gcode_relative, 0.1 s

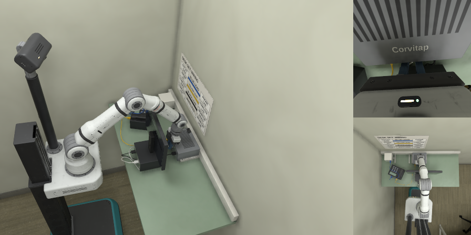R 604 69 49, -23 -2 -97, 6 -100 0, 15. Base. Camera 187 -1031 1458, 27 66 -70, 96 -28 10

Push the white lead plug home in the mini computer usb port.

G91 G1 X1.9 Y-0.6 Z0.7 A0.0 B0.0 C0.0 S0.0
